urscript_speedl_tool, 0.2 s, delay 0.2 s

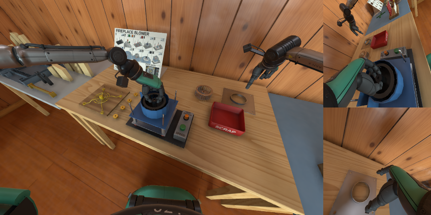R 470 344 476, 1 100 -1, 69 0 73, 96, tips 15 -12 123, 23 102 125, 6 107 125, -10 40 66, -21 39 60. L -37 339 342, -1 100 2, -99 0 -16, 17, tips 15 -31 124, 24 -63 125, 6 -62 125, -9 -40 59, -21 -40 53. Base. Head 4 41. Camera 480, -1 75 66, 100 1 0

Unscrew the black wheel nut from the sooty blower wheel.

speedl(in_tool([0.000, 0.000, 0.000, 0.00, 0.00, 0.00]), a=5) # right
rq_move(1) # right
set_thumb([0.000, 0.000, 0.000]) # right
set_index([0.000, 0.000, 0.000]) # right
set_middle([0.000, 0.000, 0.000]) # right
set_ring([0.000, 0.000, 0.000]) # right
set_little([0.000, 0.000, 0.000]) # right
speedl(in_tool([0.001, -0.001, 0.002, -0.03, 0.00, -1.28]), a=5) # left
rq_move(250) # left
set_thumb([0.000, 0.000, 0.000]) # left
set_index([0.000, 0.000, 0.000]) # left
set_middle([0.000, 0.000, 0.000]) # left
set_ring([-0.005, -0.004, -0.002]) # left
set_little([0.000, 0.000, 0.000]) # left
set_base([0.000, 0.000, 0.00])
set_head([0.00, 0.00])
